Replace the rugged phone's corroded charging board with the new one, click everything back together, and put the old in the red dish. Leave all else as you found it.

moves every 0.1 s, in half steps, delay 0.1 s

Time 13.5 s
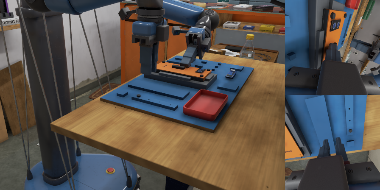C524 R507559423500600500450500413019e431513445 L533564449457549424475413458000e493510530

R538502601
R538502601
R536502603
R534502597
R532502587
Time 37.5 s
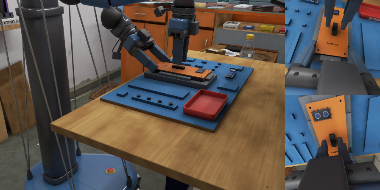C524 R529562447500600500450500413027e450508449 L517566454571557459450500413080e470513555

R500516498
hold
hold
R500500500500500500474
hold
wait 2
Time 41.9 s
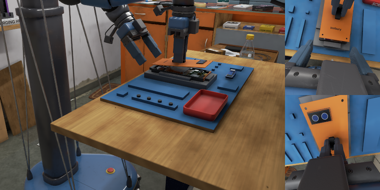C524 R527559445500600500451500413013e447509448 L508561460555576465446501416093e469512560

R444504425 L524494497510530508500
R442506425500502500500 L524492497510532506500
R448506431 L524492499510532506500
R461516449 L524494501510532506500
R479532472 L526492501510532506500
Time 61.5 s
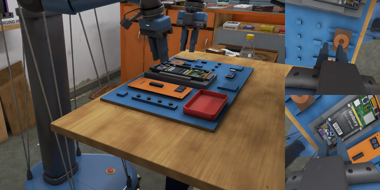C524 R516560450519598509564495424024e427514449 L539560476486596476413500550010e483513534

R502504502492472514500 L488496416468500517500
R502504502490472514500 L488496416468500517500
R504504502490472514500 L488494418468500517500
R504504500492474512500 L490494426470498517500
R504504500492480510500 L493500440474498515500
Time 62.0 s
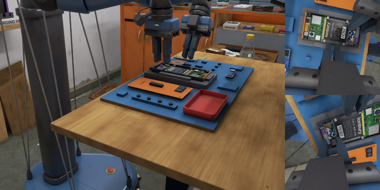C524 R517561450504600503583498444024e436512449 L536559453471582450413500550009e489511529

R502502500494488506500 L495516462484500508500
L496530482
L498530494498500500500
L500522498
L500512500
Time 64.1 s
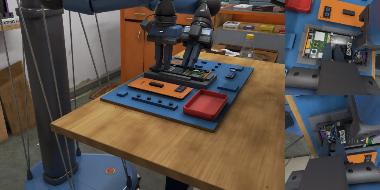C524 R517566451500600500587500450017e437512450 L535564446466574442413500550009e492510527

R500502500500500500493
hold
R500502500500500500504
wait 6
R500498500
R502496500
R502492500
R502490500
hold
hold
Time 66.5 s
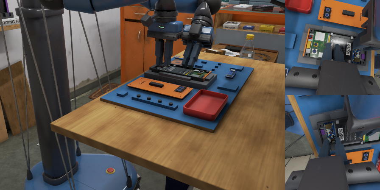C524 R517562449500600500587500450017e437512449 L535562446466574442413500550009e491510527

R457482443 L478488513510500492500
R444492433 L459498525522500487500
R438498429 L447502533528500485500
R442498431 L447502533528500485500
R455500447 L453504531526500487500
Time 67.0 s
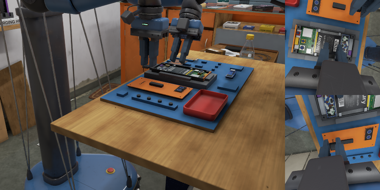C524 R502559431501600501587500450017e425514448 L525561452476588458413500550020e481513532

R471500463 L463502525522500489500
R486500482 L482502516512500492500
R498500496500500502500 L496502506
hold
hold
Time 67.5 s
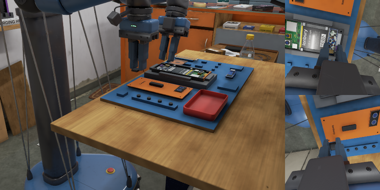C524 R498559426500600500587500450017e423514448 L520562456482593467413501550020e478513535

hold
hold
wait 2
R498500500
hold
hold
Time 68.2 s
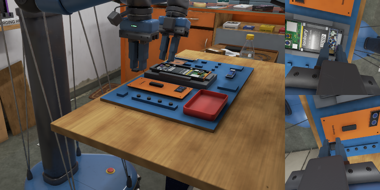C524 R498559426500600500587500450017e422514448 L520562456482593467413500550020e478513535

hold
L500508500
L500516500
L500516502
L500512502
L500510500
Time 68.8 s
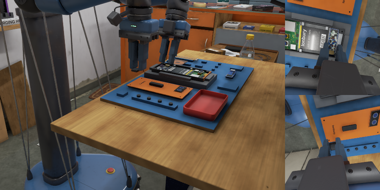C524 R498559426500600500587500450017e422514448 L520564456482593467413500550020e478513535

L498506500
L498504500
L498504500502500500489
hold
hold
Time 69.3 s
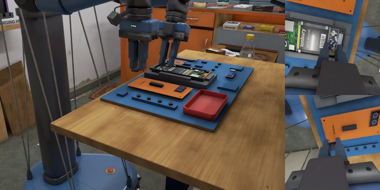C524 R498559426500600500587500450017e422514448 L520565456482593468413500550019e478513535

R500500500
hold
hold
L502496500500500500490
L502490500
R500498500 L500484498
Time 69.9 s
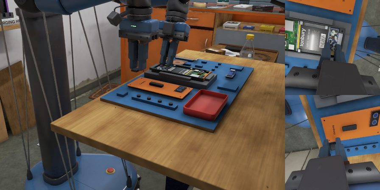C524 R498559426500600500587500450017e422514448 L520565456481593468413500550014e478513535

L500482500
L500478500
L504476500
L530480505
L560486511
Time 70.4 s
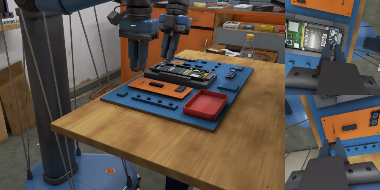C524 R498559426500600500587500450017e422514448 L523559457482593468413500550014e479513533

L579494524500492500500
L589500538500482500500
L595504546500478500500
L597506548500478500500
L599506548500478498500
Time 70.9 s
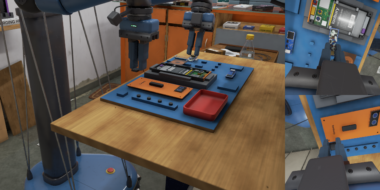C524 R498559426500600500587500450017e422514448 L547559466486593465407499536014e489511531

L599506548500478498500
L597506548502478498500
L597508544502478498500
L595514524500486500500
L590522506500494500500
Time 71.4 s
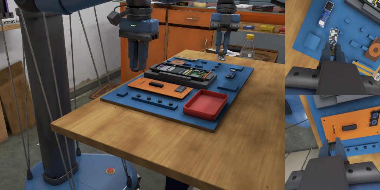C524 R498559426500600500587500450017e422514448 L575562477492593463402499519014e505506529

L562526495
L530528495
L510524496
L502514498
L498504498
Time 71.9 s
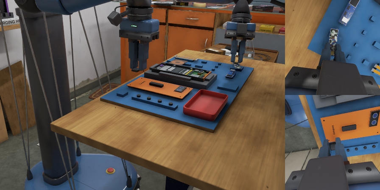C524 R498559426500600500587501450017e422514448 L584568477493593463402500518014e514501526

hold
hold
hold
L500500500500500500510
L500500500500500500507
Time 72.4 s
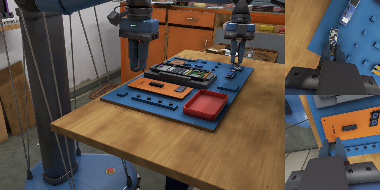C524 R498559426500600500587501450017e422514448 L584569477493593463402500518014e514501526

hold
hold
hold
hold
L500498500
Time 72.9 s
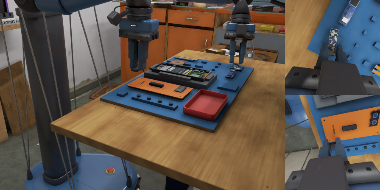C524 R498559426500600500587500450017e422514448 L584569477493593463402500518021e514501526

L498490500
L498484498
L494482488496506500500
L489486476492512502500
L483492460486518506500
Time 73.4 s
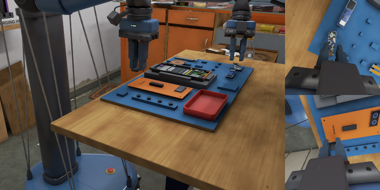C524 R498559426500600500587500450017e422514448 L582565474491592461402500522021e514501526

L477496449482524508500
L475498445482526506500
L475498445482526506500
L475498453484524506500
L481498464486518506500
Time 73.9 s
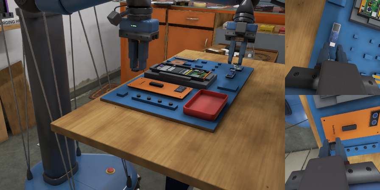C524 R498559426500600500587500450017e422514448 L576565460475583451410499544021e520497521

L489498478492510504500
hold
hold
L500500502
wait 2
L500508502500502500500
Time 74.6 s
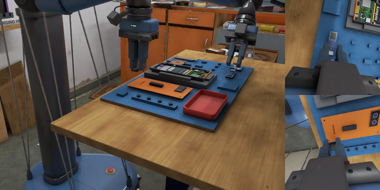C524 R498559426500600500587500450017e422514448 L574565457471581449412499548021e521495519

L500514502
L500514502
L500510502
hold
L500500500
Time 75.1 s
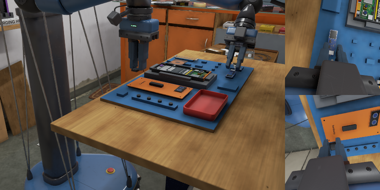C524 R498559426500600500587500450017e422514448 L574568457471581449413499549021e523494519

L500500500500500498488
hold
hold
hold
hold
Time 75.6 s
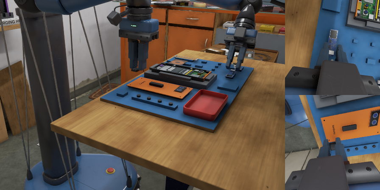C524 R498559426500600500587500450017e422514448 L574568457471581449413500549015e523494519

hold
hold
L500498500500500500494
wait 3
L492486502
L480472502
L454464499
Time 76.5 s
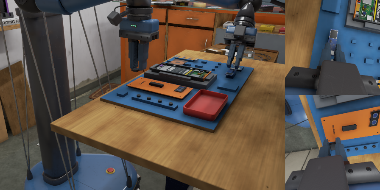C524 R498559426500600500587501450017e422514448 L573565458472581449413500549014e519497520

L428462496
L412474496
L404486496502502500500
L404494496504502500500
L404498498504502500500
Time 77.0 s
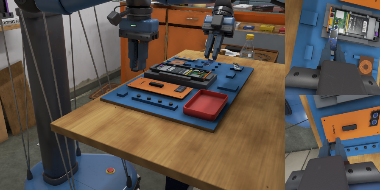C524 R498559426500600500587500450017e422514448 L550559457472583451413500549014e498508527

L404498498502500498500
L406498498502500498500
L412498498504502500500
L422500498504502500500
L444508501
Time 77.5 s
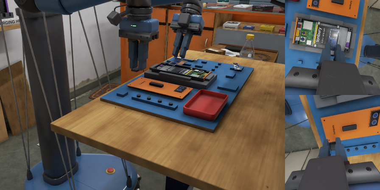C524 R498559426500600500587500450017e422514448 L525558456473585454413500550014e480513535

L466514501500500500500
L486510502
hold
L500500500
hold
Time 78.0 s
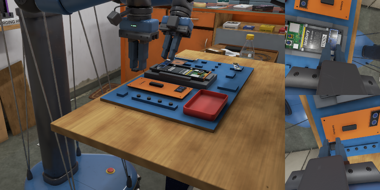C524 R498559426500600500587500450017e422514448 L521560457473585454413500550014e477514537

hold
L500504500502500498500
L500510498504500496500
L500510498504500498500
L500506500
L498504498
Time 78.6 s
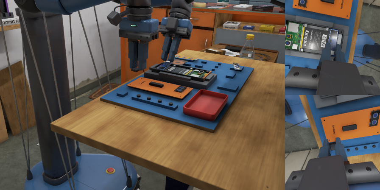C524 R498559426500600500587500450017e422514448 L521562456475586456413500550014e477514537

L496504496498500500500
L496504496492500504500
L498504500488500508500
L496502502
L494502502
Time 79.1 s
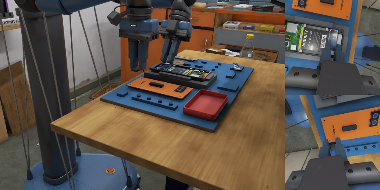C524 R498559426500600500587500450017e422514448 L520563456472583451413500550014e476514538

L496504502
L498506500
L498508500
L500506500
hold
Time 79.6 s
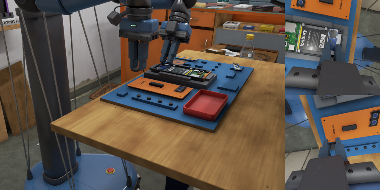C524 R498559426500600500587500450017e422514448 L520564457472583451413500550014e476514538

L500506500500500500500
hold
hold
L498504500500496500500
hold
L498504500500502500500
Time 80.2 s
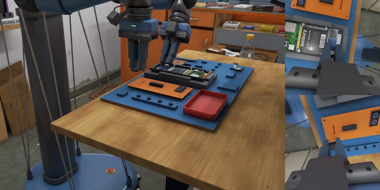C524 R498559426500600500587500450017e422514448 L520564457473582450413500549014e476514538

L498504500500508500500
L498504500500504500500
L500506500500498500500
hold
hold
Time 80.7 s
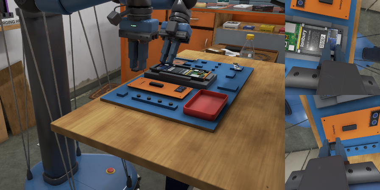C524 R498559426500600500587500450017e422514448 L520564457472582451414500550014e476514538

L500504500506500496500
L500502500512502494500
hold
L500504500
L500504500500500498500
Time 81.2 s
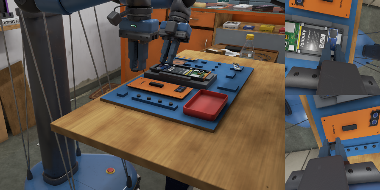C524 R498559426500600500587500450017e422514448 L520564456473585455414500551014e477514537

hold
hold
hold
L500500500504500498500
L500494500506498496500
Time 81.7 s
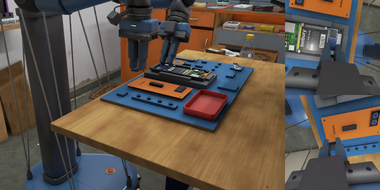C524 R498559426500600500587500450017e422514448 L520564456474586456414500551014e477514537

hold
hold
hold
L500500500504502498500
L500502500506504496500
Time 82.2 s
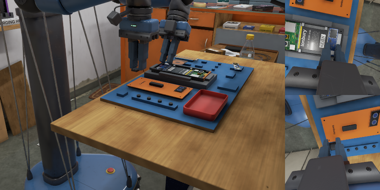C524 R498559426500600500587500450017e422514448 L520564457476587458414501550014e477514537

L500504500
L498506500
L498506500
L500506500
L500506500
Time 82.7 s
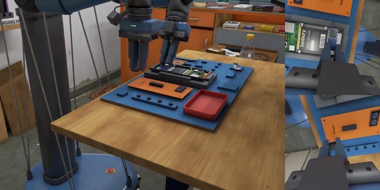C524 R498559426500600500587500450017e422514448 L519565456477589460414501551014e477514536

hold
L500506500
hold
L500500500
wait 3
L500500500500500500510
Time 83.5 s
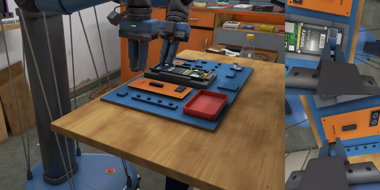C524 R498559426500600500587500450017e422514448 L519565456477589460414501551014e477514536

L500500500500500500506
hold
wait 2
L500500500
hold
L500496500
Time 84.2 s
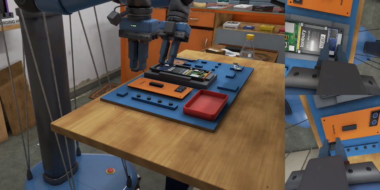C524 R498559426500600500587500450017e422514448 L520565456477589460414501551020e477514536

L500492502
L504482508502500500500
L510472518504500498540
L525478543512500492540
R500500502 L540496571520500488540
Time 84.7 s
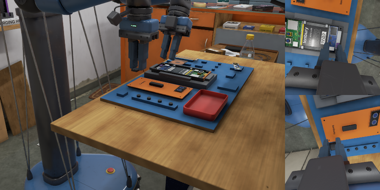C524 R498559426500600500587500450017e422514448 L522560461479591464414501551030e477514537

R516500520 L550506587524498487540
R535502545 L554506593528498485540
R551502565 L554508591528500485536
R558502575 L550510585528500485500
R558502575 L542514575526498491500
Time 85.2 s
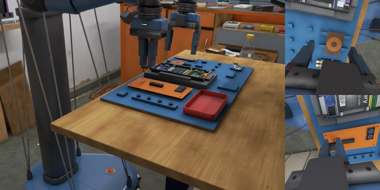C524 R508559439499600500587500450017e430513448 L537562485493599487414500550094e476514539

R552504569 L533516565522500497500
R537510549 L525518553518502500500
R521518528 L519518542516500500500
R508516512 L511512526512500500500
hold
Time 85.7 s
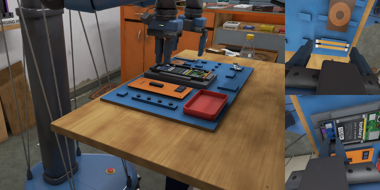C524 R517563451499600500587501450017e438512450 L543566498493600503414493550094e479514538

hold
R500498498
hold
R500502500 L500506500
R498506500 L500516500
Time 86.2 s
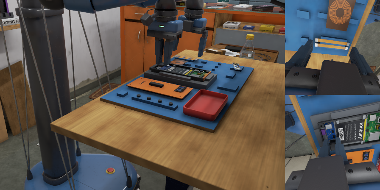C524 R517563451500600500587500450017e438512450 L543567498494600504414493550094e479514538

R498508500 L500518500500498498500
R500510500 L500516500
R500508500 L498510502500500500500
R500506500500500498500 L496504504
R500506500
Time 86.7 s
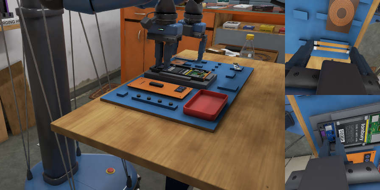C524 R517565451500600500587500450017e437512450 L543570499494600504413493550094e478514538

R498504500 L496500502498500498500
R498504500 L496502502496500494500
R500502500500500500510 L498502502496500494500
R500500500500500500505 L500502500496500494500
L500502498496500494500
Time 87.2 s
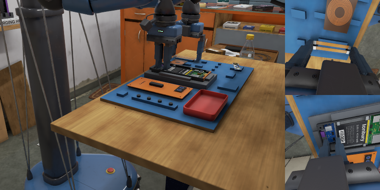C524 R517566451500600500587500450017e437512450 L542571499498600501413498550094e475514540

L500500498498500496500
hold
hold
L500500500500500500488
hold
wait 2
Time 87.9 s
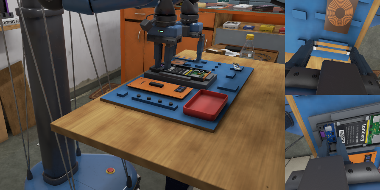C524 R517566451500600500587500450022e437512450 L543571499500600500413500550093e474514541

hold
hold
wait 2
R500496500
R500490500500500500478
hold
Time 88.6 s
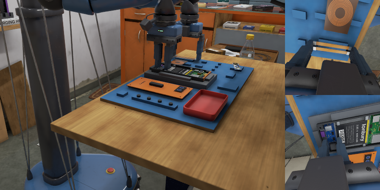C524 R517565451500600500587500450022e437512450 L543571499500600500413500550092e474514541

hold
hold
hold
hold
hold
R496500494
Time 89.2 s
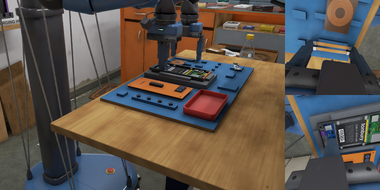C524 R517565451500600500587500450000e437512450 L543571499500600500413500550092e474514541

R492502490
R494506492
R498508496
R500512500
R500516500
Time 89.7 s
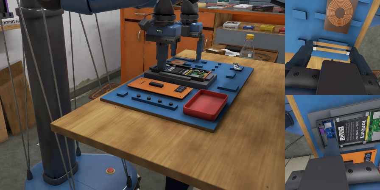C524 R516566449501600500587500450000e436512449 L542571499500600500413500550092e474514541

R500518500
hold
hold
R500508500
R500500500
R500492500
